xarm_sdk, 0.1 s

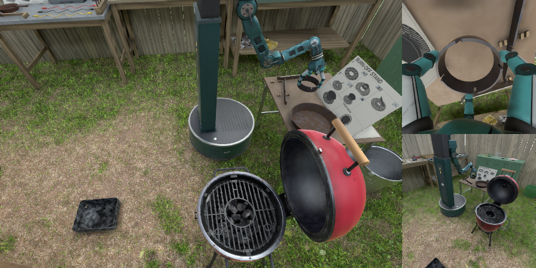R 535 -106 632, 0 0 -100, -58 82 0, 119, tips 0 -69 153, 59 34 153, -57 33 153. Base. Camera -273 -1140 1465, 6 64 -77, 99 -12 -2
arm.set_servo_cartesian([534.8, -106.4, 631.8, -179.7, 0.1, -144.7])
arm.set_gripper_position(684)
arm.move_thumb(0.0, -68.8, 153.1)
arm.move_index(59.3, 34.3, 152.9)
arm.move_middle(-57.1, 33.0, 153.0)
base.move(0.0, 0.0, 0.0)

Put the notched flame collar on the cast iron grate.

arm.set_servo_cartesian([534.4, -107.1, 633.7, -179.7, 0.1, -144.7])
arm.set_gripper_position(600)
arm.move_thumb(0.0, -41.0, 152.9)
arm.move_index(22.9, 13.2, 149.9)
arm.move_middle(-22.6, 12.8, 149.7)
base.move(0.0, 0.0, -4.6)
